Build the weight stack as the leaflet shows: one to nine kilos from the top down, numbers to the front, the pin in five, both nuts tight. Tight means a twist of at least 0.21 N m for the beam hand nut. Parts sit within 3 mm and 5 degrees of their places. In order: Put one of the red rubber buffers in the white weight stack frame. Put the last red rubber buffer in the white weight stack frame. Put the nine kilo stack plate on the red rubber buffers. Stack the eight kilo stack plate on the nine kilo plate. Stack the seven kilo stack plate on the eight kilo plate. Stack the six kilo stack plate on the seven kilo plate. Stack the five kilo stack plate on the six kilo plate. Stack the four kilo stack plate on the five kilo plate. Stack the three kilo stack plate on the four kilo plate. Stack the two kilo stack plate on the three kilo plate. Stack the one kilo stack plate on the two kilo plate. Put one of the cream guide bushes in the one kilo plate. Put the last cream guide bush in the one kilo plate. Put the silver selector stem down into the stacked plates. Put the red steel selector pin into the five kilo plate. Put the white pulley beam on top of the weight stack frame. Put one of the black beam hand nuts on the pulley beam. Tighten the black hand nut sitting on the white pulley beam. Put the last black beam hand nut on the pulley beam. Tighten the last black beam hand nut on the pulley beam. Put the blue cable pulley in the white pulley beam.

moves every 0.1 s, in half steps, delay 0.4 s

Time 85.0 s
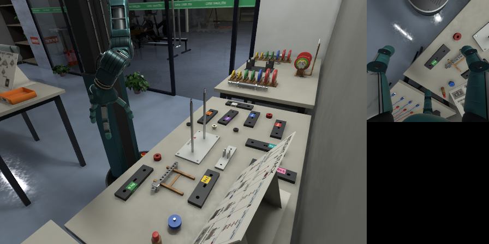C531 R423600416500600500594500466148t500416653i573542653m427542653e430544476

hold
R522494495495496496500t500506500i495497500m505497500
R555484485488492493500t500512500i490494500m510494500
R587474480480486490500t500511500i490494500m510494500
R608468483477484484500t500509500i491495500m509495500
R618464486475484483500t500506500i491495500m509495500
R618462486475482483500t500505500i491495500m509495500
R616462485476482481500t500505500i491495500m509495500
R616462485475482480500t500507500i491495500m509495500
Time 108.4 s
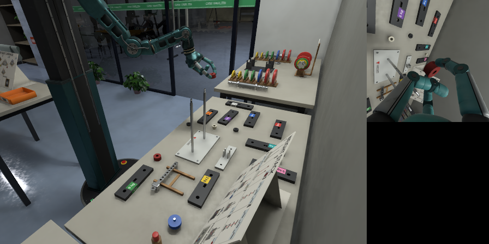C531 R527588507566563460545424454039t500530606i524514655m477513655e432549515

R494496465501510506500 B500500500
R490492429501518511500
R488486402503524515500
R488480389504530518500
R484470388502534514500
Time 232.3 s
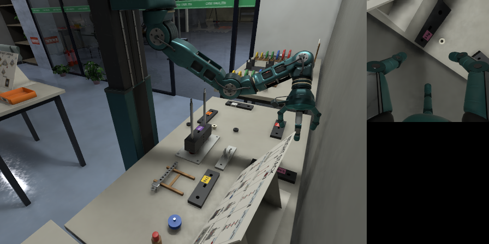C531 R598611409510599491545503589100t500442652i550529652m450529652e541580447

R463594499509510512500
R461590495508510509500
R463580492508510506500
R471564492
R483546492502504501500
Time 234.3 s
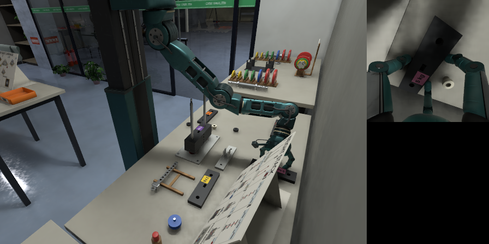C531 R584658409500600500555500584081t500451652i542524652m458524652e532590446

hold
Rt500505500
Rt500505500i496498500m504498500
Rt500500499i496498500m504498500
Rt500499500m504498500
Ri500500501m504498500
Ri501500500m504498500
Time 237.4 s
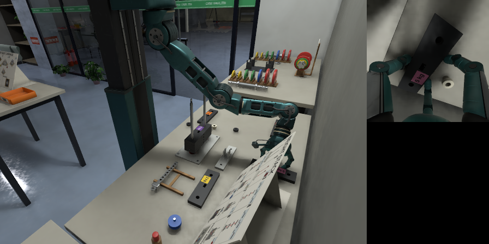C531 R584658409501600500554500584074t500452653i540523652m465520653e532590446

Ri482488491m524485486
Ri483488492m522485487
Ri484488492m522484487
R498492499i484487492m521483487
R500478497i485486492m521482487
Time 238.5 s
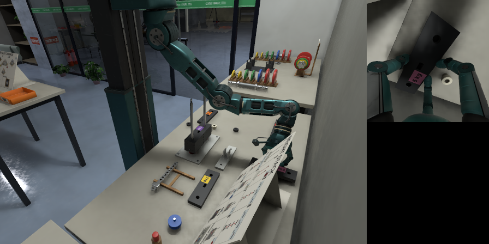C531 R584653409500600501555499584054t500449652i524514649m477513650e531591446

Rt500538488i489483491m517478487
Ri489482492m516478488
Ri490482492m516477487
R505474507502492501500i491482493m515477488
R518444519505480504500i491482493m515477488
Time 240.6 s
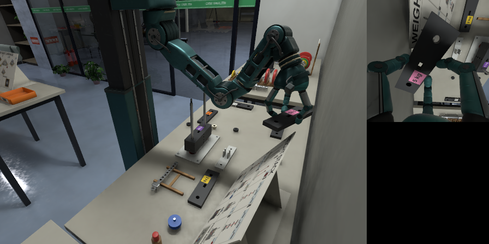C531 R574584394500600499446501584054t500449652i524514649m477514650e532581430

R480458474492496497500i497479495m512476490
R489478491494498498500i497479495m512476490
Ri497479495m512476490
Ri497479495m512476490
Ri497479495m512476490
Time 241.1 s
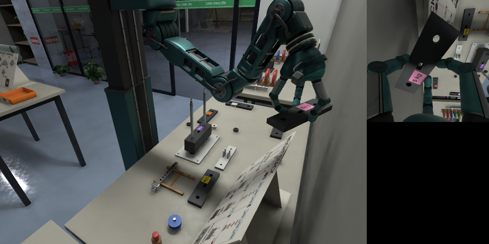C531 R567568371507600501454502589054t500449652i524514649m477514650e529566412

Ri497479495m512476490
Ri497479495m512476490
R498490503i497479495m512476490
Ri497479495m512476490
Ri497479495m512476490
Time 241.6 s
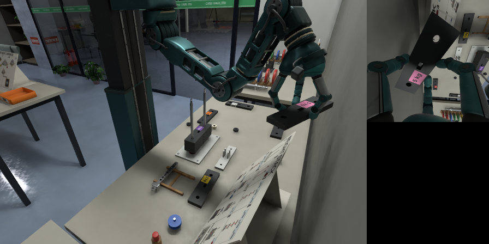C531 R566566369508600499453504588054t500449652i524514649m477514650e529565411

R498492503i497479495m512476490
Ri497479495m512476490
Ri497479495m512476490
Ri497479495m512476490 B495500503
Ri498479495m512476489 B487500508
R495490503497500498500i498479495m512476489 B478500513
Ri498479495m512476489 B469499518
Ri498479495m512476489 B461499523
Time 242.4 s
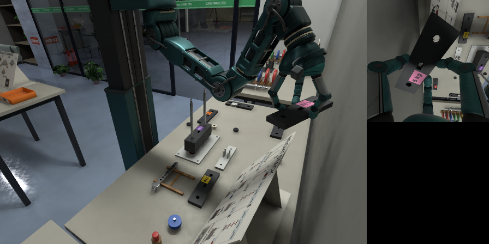C531 R566566370508600499453504588054t500449652i524514649m477514650e529565411

Ri498479495m512476489 B453499527
R495490503i498479495m512476489 B447499531
Rt500538487i498479495m512476489 B441498535
R495490503i498479495m512476489 B437498538
Ri498479496m512476490 B434498538
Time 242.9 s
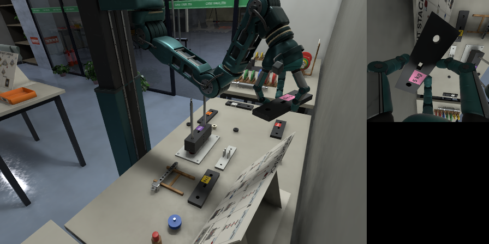C531 R558566383508600499448505585054t500449652i524514649m477514650e519565420

Ri498479496m513476490 B432497539
R497492500i498479496m513476490 B431497541
Ri498479495m513476490 B431497539
Ri498479495m513476489 B433498538
Ri498479495m513476489 B436498537
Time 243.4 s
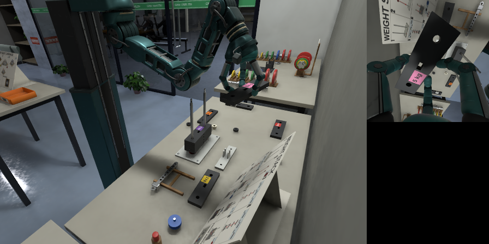C531 R537566408508600500436505577054t500450652i525514649m477514650e495565439

Ri498479495m513476489 B441498535
Ri498479495m513476489 B446498532
Ri498479495m513476489 B452498528
Ri498479495m513476489 B459499523
Ri498479495m513476489 B468499517
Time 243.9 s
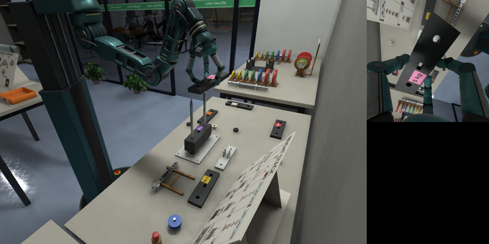C531 R511565432508600502426505567054t500450652i525514649m476514650e465565456

R500494497i498479495m513476489 B477499513
Ri498479495m513476489 B485499508
Ri498479495m513476489
Ri498479495m513476489
Ri498479495m513476489
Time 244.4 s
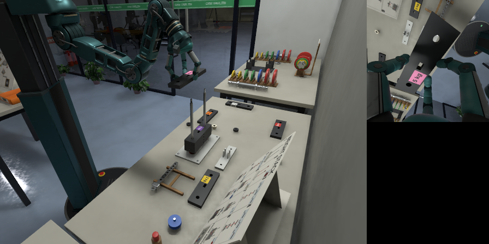C531 R493565445508600502420505559054t500450652i525514649m476514650e443565465

Ri498479495m513476489
Ri498479495m513476489
Ri498479495m513476489
Ri498479495m513476489
Ri498479495m513476489
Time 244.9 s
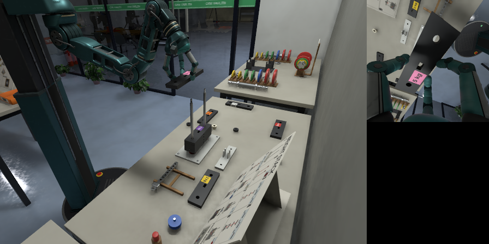C531 R492566445508600503419505559054t500450652i525514649m476514650e440565466

Ri498479495m513476489
Ri498479495m513476489
R497494508i498479495m513476489
R506510538497498508500i498479495m513476489
R516526571494496513500i498479495m513476489
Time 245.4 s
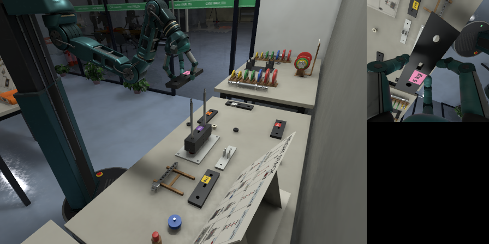C531 R491566445508600503419505559054t500450652i525514649m476514650e440565466

R521536590494490513500i498479495m513476489
R518540588498488509500i498479495m513476489
R507540556500492503500i498479495m513476489
R497536520500496500500i498479495m513476489
R496520499i498479495m513476489
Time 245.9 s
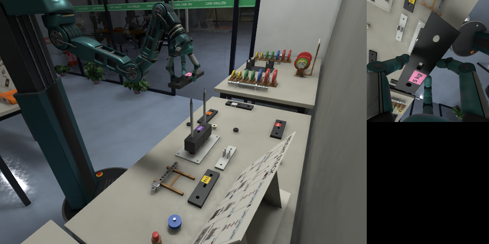C531 R494570455501600501418500557054t500450652i525514649m476514650e441566472

R497502498i498479495m513476489
Ri498479495m513476489
Ri498479495m513476489
Ri498479495m513476489
Ri498479495m513476489
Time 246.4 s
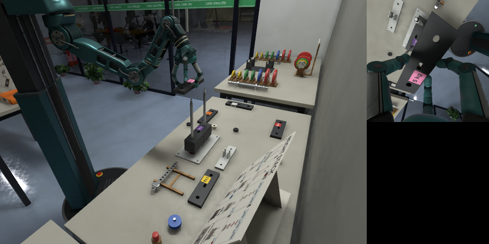C531 R495581465497600501415498552054t500450652i525514649m476514650e440573481

R497492498i499479495m513476489
Ri499479495m513476489
Ri499479495m513476489
Ri499479495m513476489
R497490500i499479495m513476489
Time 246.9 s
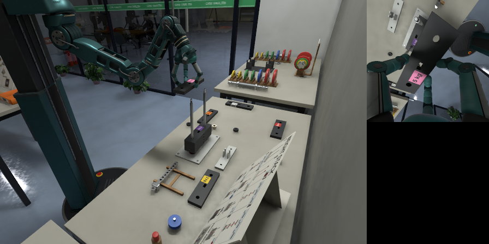C531 R495581465497600501415498552054t500450652i525514649m476514650e440573481

Ri499479495m513476489
R507492491i499479495m513476489
R525494474i499479496m513476489
R537492466501502498500i499479496m513476489
R535492469i499479496m513476489
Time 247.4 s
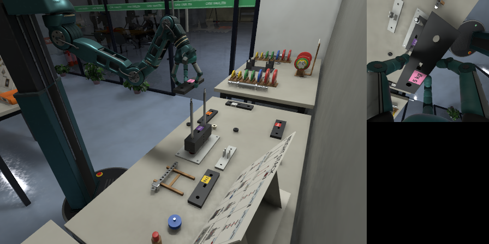C531 R495581465497600501415498552054t500450652i525514649m476514650e440573481

R523492477i499479495m513476489
R513492487i499479495m513476489
R507498495i499479495m513476489
R501510498i499479496m513476489
R497522500i499479496m513476489
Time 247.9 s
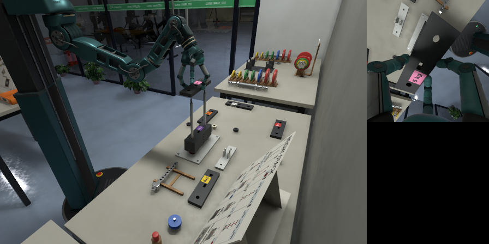C531 R503581458497600502415496553054t500450652i525514649m476514650e442568477

R498528499i499479496m513476489
R498520499i499479495m513476489
R497506500i499479495m513476489
Ri499479496m513476489
Ri499479496m513476489
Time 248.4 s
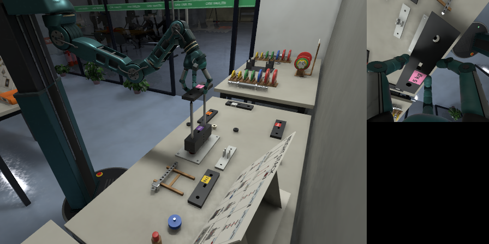C531 R505586457497600501415497553054t500450652i525514649m476514650e441568476

Ri499479496m513476489
R496492502i499479495m513476489
R498494503500500497500i499479495m513476489
R498496503i499479496m513476489
Ri499479496m513476489
Ri499479496m513476489
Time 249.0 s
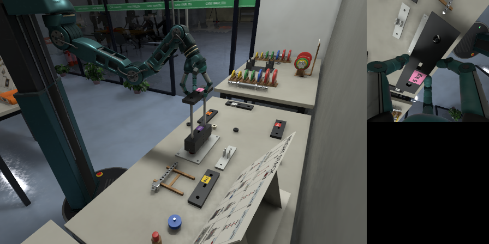C531 R505588457497600501415497553054t500450652i525514649m476514650e440571476

Ri499479495m513476489
Ri499479495m513476489
R497494500i499479496m513476489
R497500500498500499500i499479496m513476489
R497508500i499479496m513476489
R497516500i499479496m513476489
R497534500i499479496m513476489
R497560500i499479496m513476489
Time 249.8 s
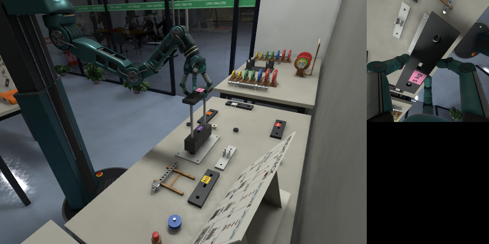C531 R505589457498600502415497553054t500450652i525514649m476514650e440571476

R497582500i499479495m513476489
R498594499i499479495m513476489
R497600500i499479495m513476489
R497598500i499479496m513476489
R499582502i499479496m513476489
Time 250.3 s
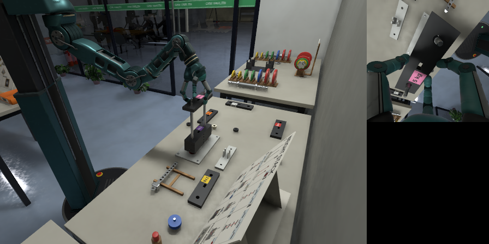C531 R505599457498600501415497553054t500450652i525514649m476514650e436577477

R499562502i499479496m513476489
R499544502i499479496m513476489
R500530500i499479496m513476489
R498516499i499479495m513476489
Ri499479495m513476489
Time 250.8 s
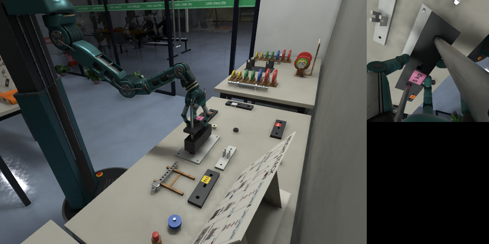C531 R505627457497600501415497553054t500450652i525514649m476514650e429587479

R497496500i499479496m513476489
Ri499479496m513476489
Ri499479496m513476489
Rt500485500i511507500m488507500
Rt500477499m489506500
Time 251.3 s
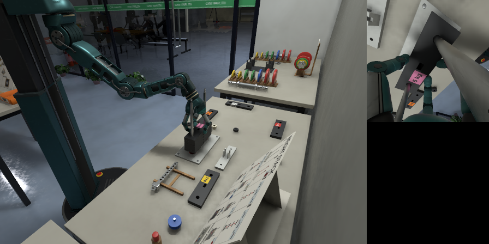C531 R505636457498600501415498553054t500450652i525514649m476514650e427589479

Rt500474497i510506499
R497506500t500489498i512507499m488507499
Rt500506501i508505502m490506501
Rt500512503i505503503m494503502
Ri500500503
Rt500505501m501499502
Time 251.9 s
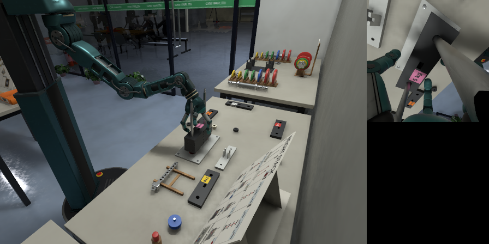C531 R505635457499600501415499553085t500427650i535520648m466519650e427589479

Ri499499501
hold
hold
hold
hold
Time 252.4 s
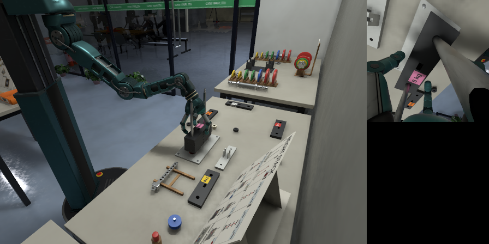C531 R504636457499600501415498553087t500438653i540523652m459524652e427590479

R502500501
R503502500
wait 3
R500472500t500503500i510506501m490506500
R503442500
R507416498
R507400495
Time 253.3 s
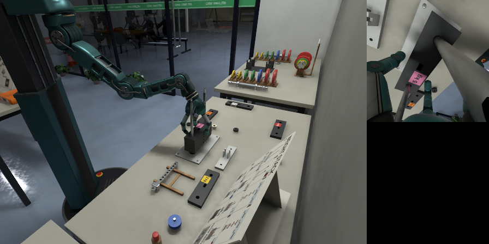C531 R505636457498600501415498553087t500439653i540523652m460523653e427589479

R505386497
R501382498
R500380500
R502386504
R515422527498498499500
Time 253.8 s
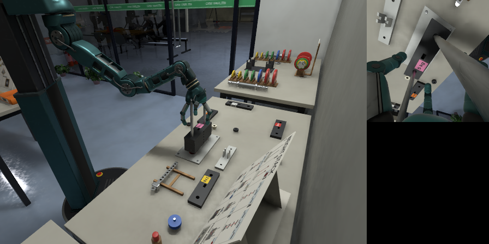C531 R506619456499600501415499553099t500441652i550529653m450529653e431585478

R529468553494496495500
R533520577492492494500
R529556589492492494500
R517572595494492495500
R506572596495492496500
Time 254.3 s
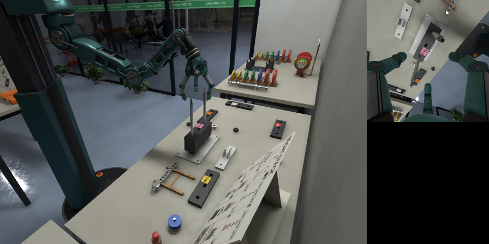C531 R507590458500600500415500552100t500441652i550529653m450529653e440571478

R495574593497494498500
R490576591500494500500
R488578590502492501500
R489580588503492502500
R490584587505492504500
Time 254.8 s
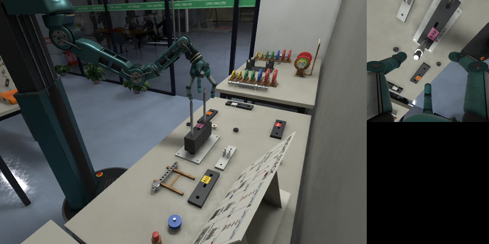C531 R513603482504600494411507546100t500441652i550529653m450529653e437578493

R490584584506490505500
R489578578506490505500
R487570571506490502500
R487554556504492501500
R486538540503494500500
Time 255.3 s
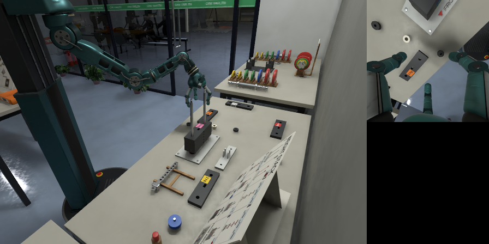C531 R511625506503600496408504540100t500441652i550529653m450529653e430586504

R493518522
hold
hold
hold
B500500500
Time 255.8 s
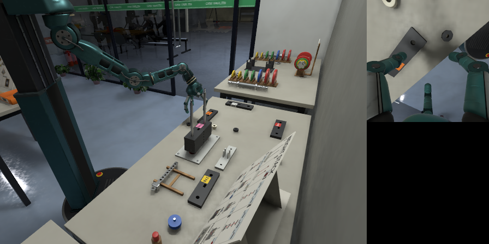C531 R507642524500600500405500532100t500441652i550529653m450529653e427588511

B505500498
B513500496
B522500497
B531500499
B540501499
B548501497
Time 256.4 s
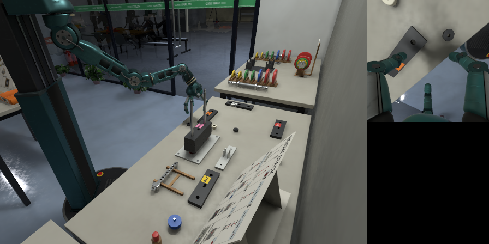C531 R509642522501600500406501533100t500441652i550529653m450529653e428588510

B554501493
B560501489
B564501487
B567501484
B568501482
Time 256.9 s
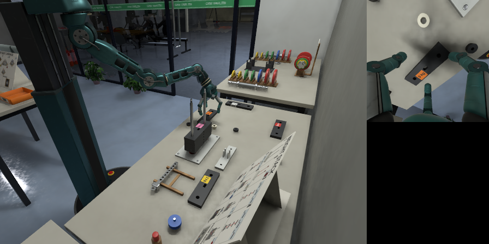C531 R531642516501600500407501537100t500441652i550529653m450529653e447588507

B568501481
B567501480
R498500499 B565501479
B562500478
B556500479
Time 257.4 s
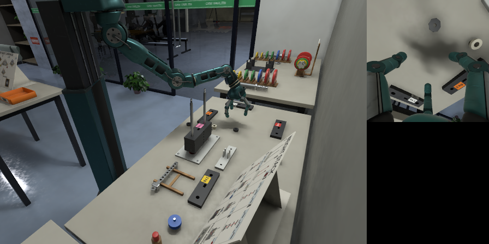C531 R568643506501600500410501543100t500441652i550529653m450529653e483588502

R498498499 B550500483
B543501486
R496496502500500500500 B535501488
B526501489
B517501491
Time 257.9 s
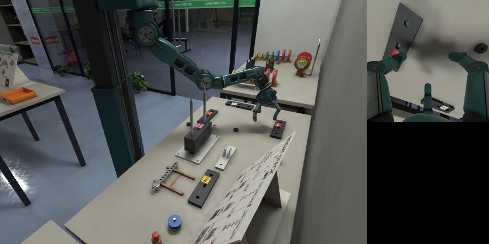C531 R603643492500600500413500549100t500441652i550529653m450529653e518588494

B508501495
hold
hold
hold
hold
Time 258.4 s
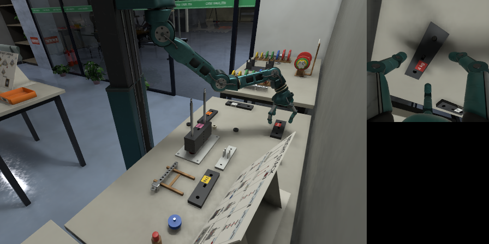C531 R617643484500600500415500552100t500441652i550529653m450529653e536588489

R503502500
hold
hold
hold
hold
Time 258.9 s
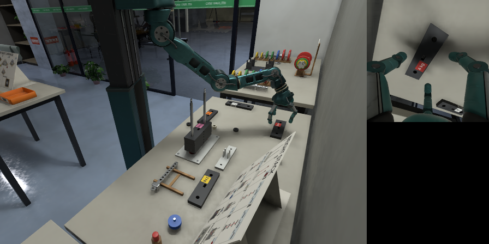C531 R617643484500600500415500552100t500441652i550529653m450529653e536588489

R503528502t500502500i500500499m501499500 B500500500
R505552507t500506500i497498500m504498500
R503558505i496498500
R502550504i496498500m504498500
R499540502t500504500i496498500m504498500
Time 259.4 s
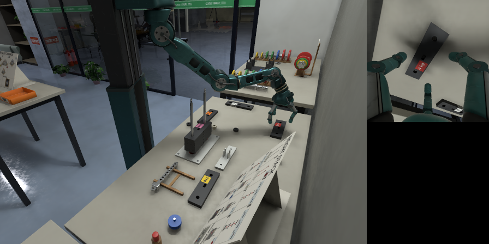C531 R617643484500600500415500552100t500441652i550529653m450529653e536588489

R500530500t500502500
R503516500t500511499i487493498m513492498
Rt500502500i497498500m503498500
Rt500499500i501500500m498501500
R498502499t500495501
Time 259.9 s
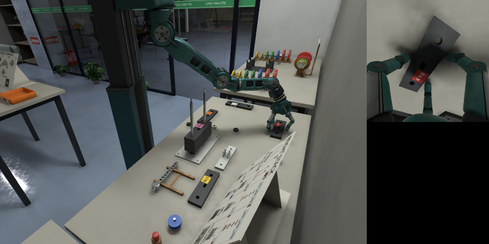C531 R618657485500600500415500552088t500449653i546526653m455526653e538586490

R498502499t500497500i504502500m495503500
Rt500499500i504502501
Rt500503500i498499501m502499501
Rt500505500i496498500m504498500
Rt500505500
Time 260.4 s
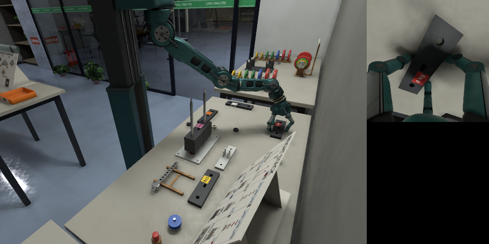C531 R618658485500600500415500552082t500450653i542524652m457525652e539585490

Rt500505500i496497500m504498500
Rt500501500i496498500m504498500
Ri496498500m504498500
Rt500499500i500500501m504498500
Ri501500500m504498500
Rm504498500
Rm504497500
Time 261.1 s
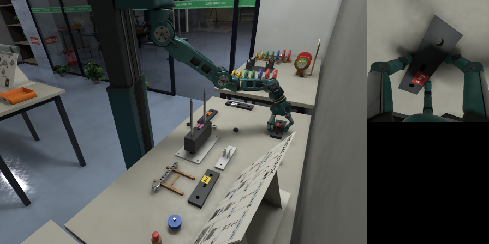C531 R618658485500600500415500552075t500453653i539523652m460523652e539585490

hold
R501502498500500500500m504497500
hold
Rm505497500
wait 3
Rt500501499i499499500m501499499
Rt500514497i484491496m516491495
Rt500526493i469482489m531482487
Rt500534489i462478482m540477480
R501500498t500535488i469482485m534480483
Rt500536489i477486489m526484487
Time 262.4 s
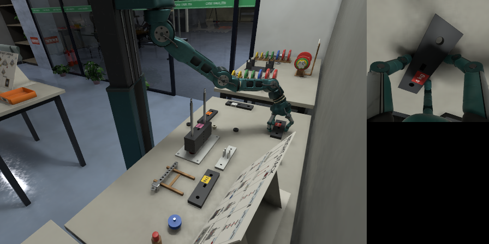C531 R618658486500600500414500552075t500453653i540523652m462522653e539585490

Ri483488492m521486489
Ri483487492m520485489
R501496498i484486492m520484489
R501484498i484486492m519483489
R503468500i485485492m518482489
R506442499i485484491m518481489
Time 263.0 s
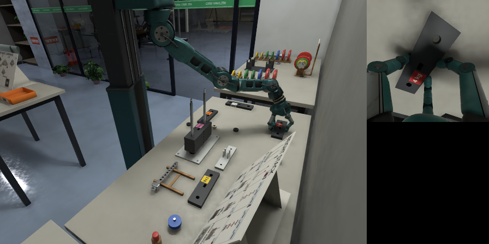C531 R618658486500600500415500552055t500450652i525514649m476514649e538585490

R503428500i485483491m517480489
R500428500i486482491m517480489
R499442502t500538488i487482491m516479489
R502466501i487482491m516479489
R500486500i488481491m515479489
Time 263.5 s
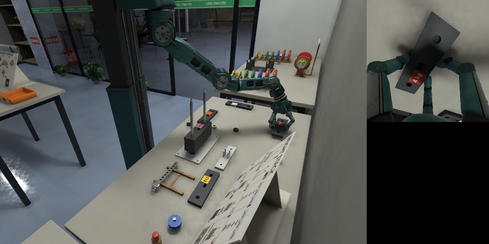C531 R618653485499600500415499552055t500450652i525514649m476514650e537587489

Ri489481492m514478489
Ri489481492m514478489
Ri490481492m513478489
Ri491480492m513477490 B496500503
Ri491480493m512477490 B488500508
